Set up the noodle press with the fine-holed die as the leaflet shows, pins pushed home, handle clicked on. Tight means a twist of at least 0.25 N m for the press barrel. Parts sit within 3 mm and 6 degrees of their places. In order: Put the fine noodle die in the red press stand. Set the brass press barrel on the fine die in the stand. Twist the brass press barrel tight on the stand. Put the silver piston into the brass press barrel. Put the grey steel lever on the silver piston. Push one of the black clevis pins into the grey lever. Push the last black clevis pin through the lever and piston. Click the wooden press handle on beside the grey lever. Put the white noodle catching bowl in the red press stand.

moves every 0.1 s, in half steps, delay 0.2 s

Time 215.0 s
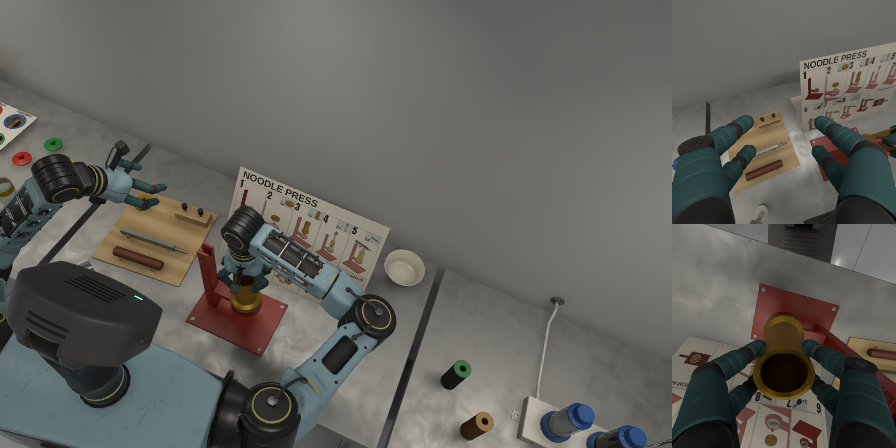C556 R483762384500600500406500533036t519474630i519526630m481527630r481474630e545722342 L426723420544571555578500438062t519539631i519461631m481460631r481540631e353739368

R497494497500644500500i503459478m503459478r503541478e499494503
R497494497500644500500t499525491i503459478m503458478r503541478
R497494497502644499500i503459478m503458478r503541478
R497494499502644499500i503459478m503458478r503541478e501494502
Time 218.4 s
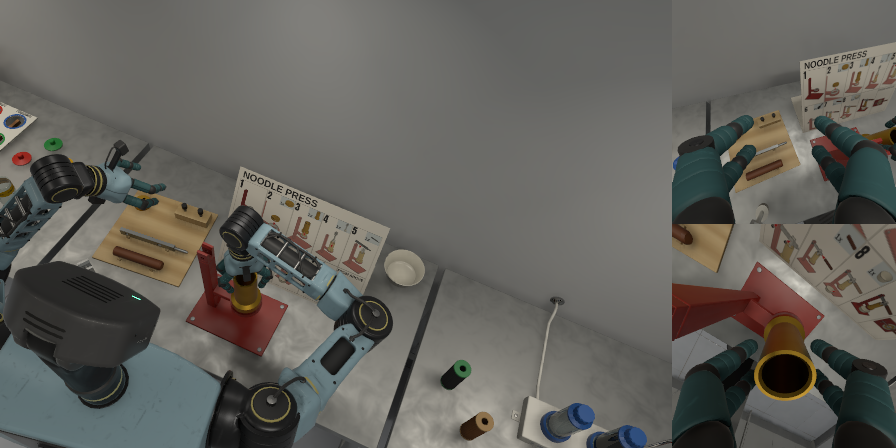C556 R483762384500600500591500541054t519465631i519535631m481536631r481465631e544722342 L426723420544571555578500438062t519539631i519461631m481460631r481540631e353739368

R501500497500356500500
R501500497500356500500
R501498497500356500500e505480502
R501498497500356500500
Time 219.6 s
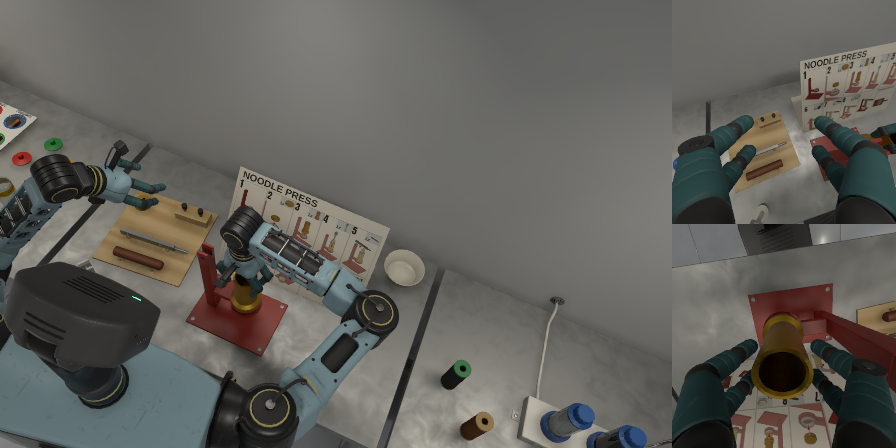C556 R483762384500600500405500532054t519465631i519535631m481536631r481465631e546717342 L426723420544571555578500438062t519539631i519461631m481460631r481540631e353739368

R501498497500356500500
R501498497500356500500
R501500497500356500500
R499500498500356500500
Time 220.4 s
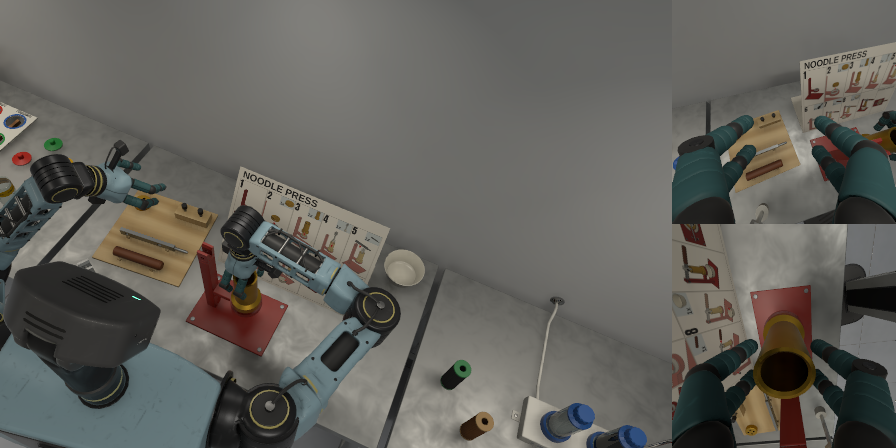C556 R483762384500600499470499405054t519465631i519535631m481536631r481465631e546714342 L426723420544571555578500438062t519539631i519461631m481460631r481540631e353739368

R500500496500356500500
R501498497500362500500
R501498497502400499500
R501498497502442499500
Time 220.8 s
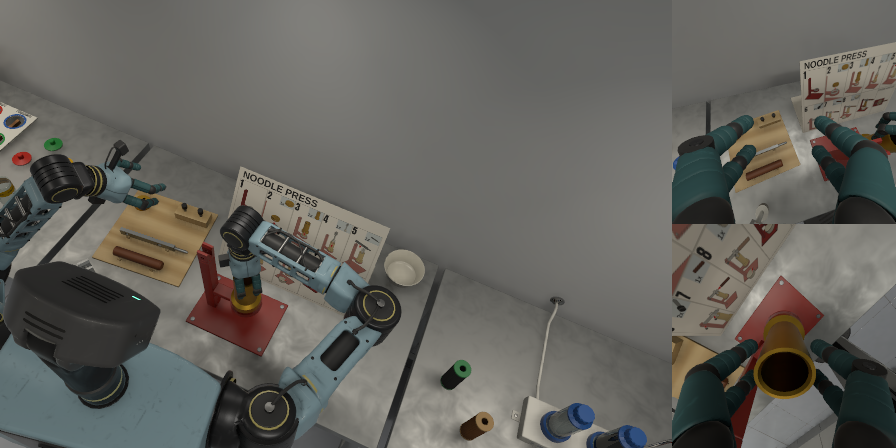C556 R483762384500600499547499412054t519465631i519535631m481536631r481465631e547713342 L426723420544571555578500438062t519539631i519461631m481460631r481540631e353739368

hold
R499500498500492500500
hold
hold
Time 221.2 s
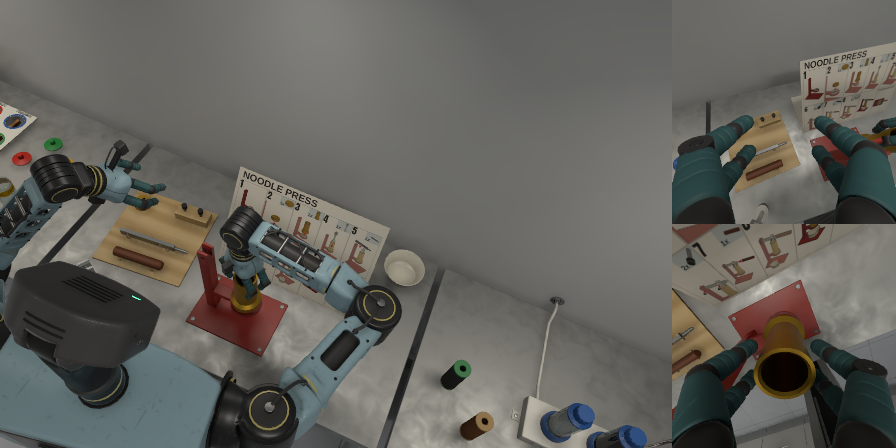C556 R483762384501600500568500426054t519465631i519535631m481536631r481465631e547712342 L426723420544571555578500438062t519539631i519461631m481460631r481540631e353739368

Rt500506500i500494501m500494501r500506501
Rt500512500i500488501m500488501r500512501
Rt500512500i500488500m500488500r500512500
Rt500502499i500497499m500497499r500503499
Rt499511496i500480494m500480494r500518494
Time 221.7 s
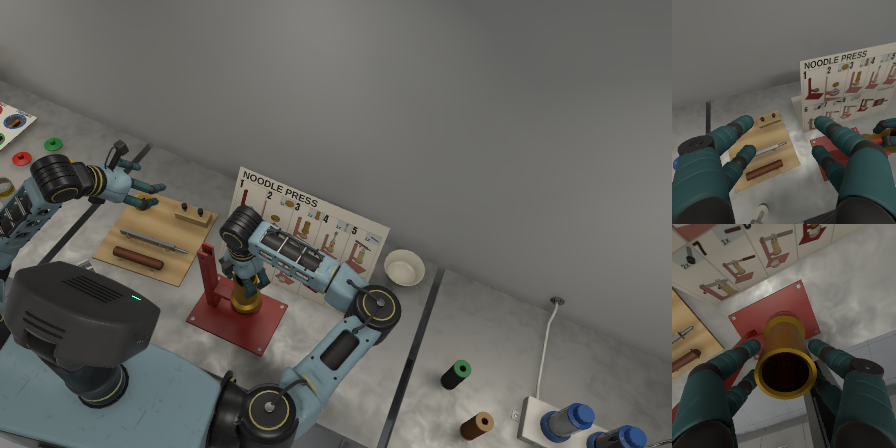C556 R483762384501600500568500426042t519472631i519530632m481530632r481471631e547712343 L426723420544571555578500438062t519539631i519461631m481460631r481540631e353739368

Rt499523491i500464484m500464484r500534485
R501498497t500529487i500456477m500456477r500542478
Rt500527488m500458478r500540479
Ri500458478
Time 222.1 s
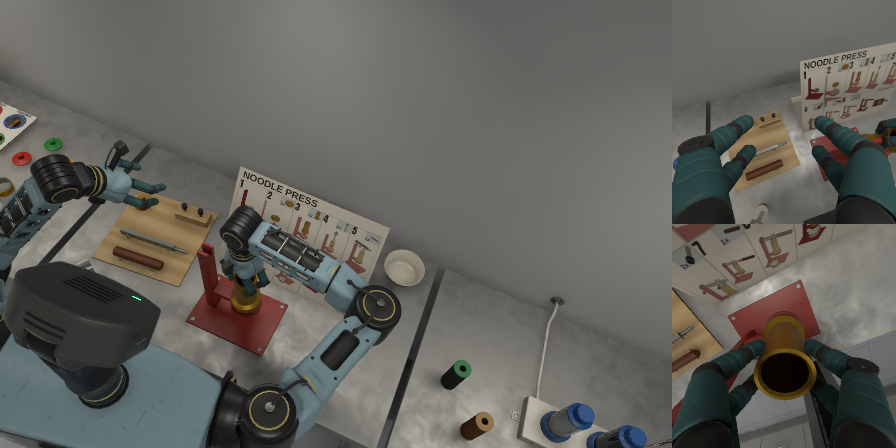C556 R483762384501600500567499426038t519474630i519528631m481528631r481474630e547713342 L426723420544571555578500438062t519539631i519461631m481460631r481540631e353739368

Rt499525490r500540479
R501496497500508500500
R501496497500544500500e502498499
R501496497500586500500
R500498496502620499500
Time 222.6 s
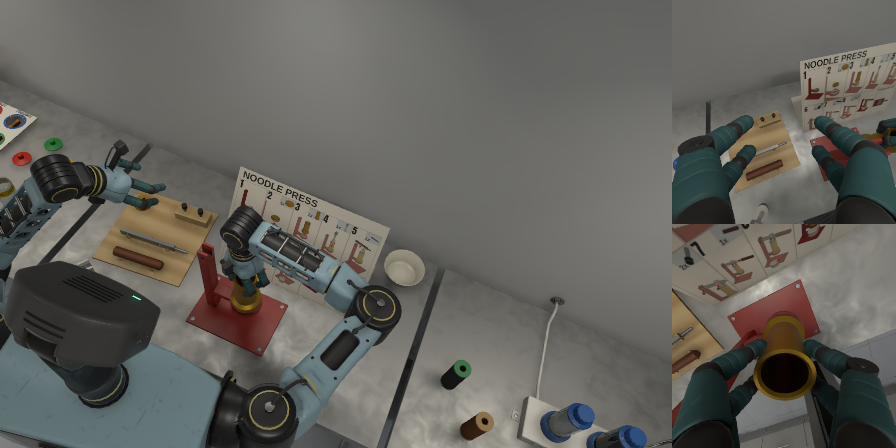C556 R483762384500600499563499422036t520475629i519527630m481527631r481474630e547713342 L426723420544571555578500438062t519539631i519461631m481460631r481540631e353739368

R500498496502636499500
R500498496502642499500e500502500
R500498496500644500500
R498498496500644500500
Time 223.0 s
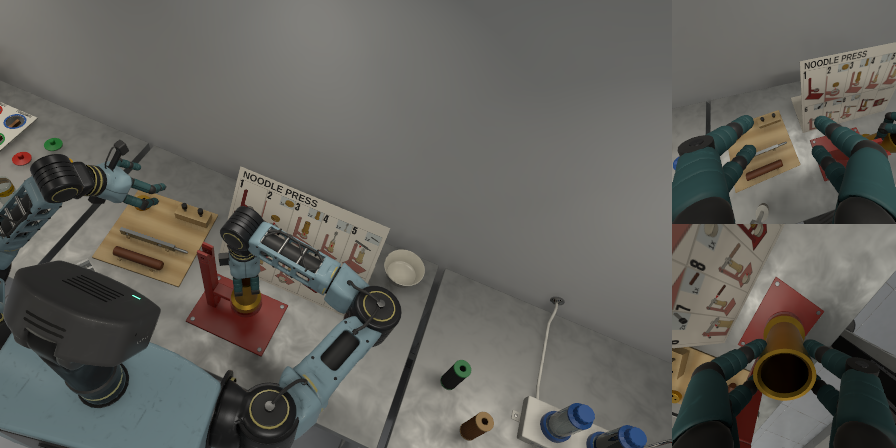C556 R483763384500600500498500400036t520475629i519527630m481527630r481474630e547714342 L426723420544571555578500438062t519539631i519461631m481460631r481540631e353739368

R498498495500644500500
R498496495500644500500
R498496495500644500500
R498498495500642500500e498504501
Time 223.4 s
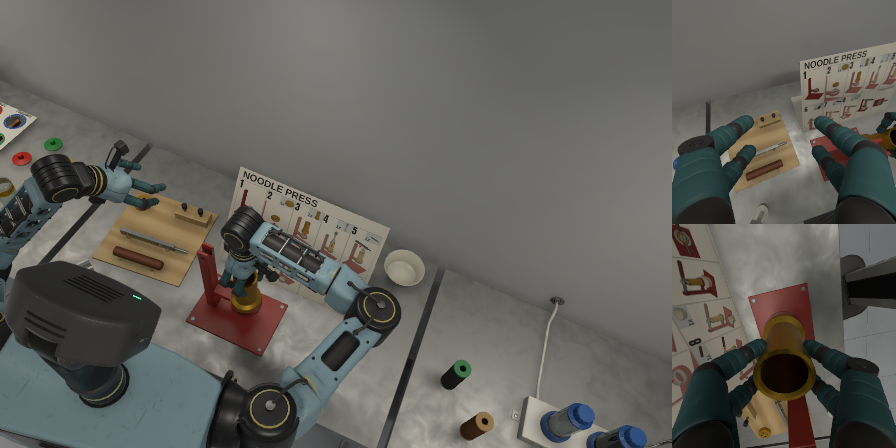C556 R483763384500600500427500432036t520475629i519527630m481527630r481474630e547715342 L426723420544571555578500438062t519539631i519461631m481460631r481540631e353739368

R498498495500642500500
R496498495500644500500
R496498495500644500500
R496496495500644500500
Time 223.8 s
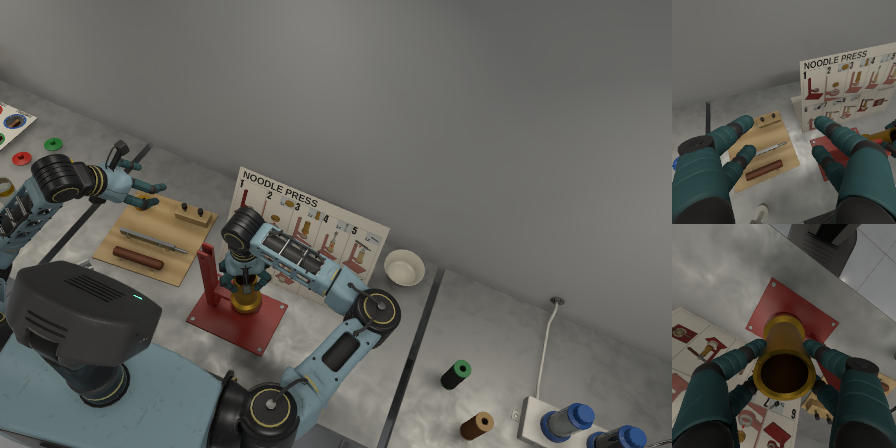C556 R483763384500600500400500504036t520475629i519527630m481527630r481474630e547716342 L426723420544571555578500438062t519539631i519461631m481460631r481540631e353739368

R497496497500644500500
R497498497500644500500e496506502
R495498498500644500500
R495496498500644500500
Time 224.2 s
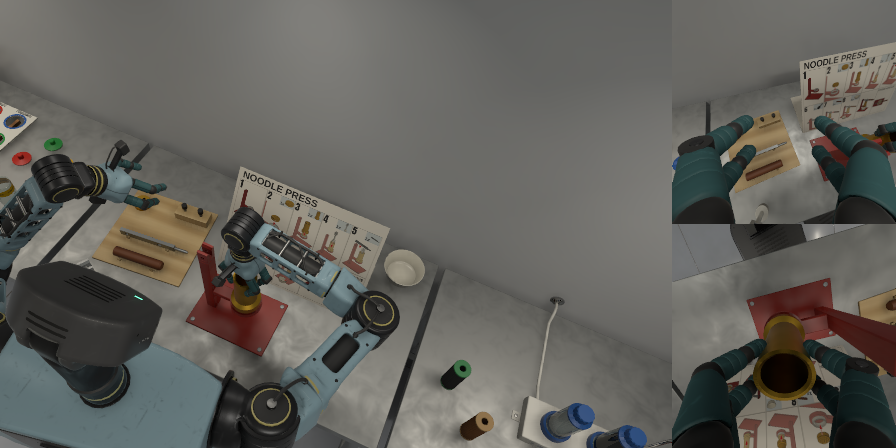C556 R483763384500600500433500574036t520475629i519527630m481527630r481474630e546718342 L426723420544571555578500438062t519539631i519461631m481460631r481540631e353739368

R495496498500644500500
R496498500500644500500
R496498500500644500500
R497496499502644499500e497512499
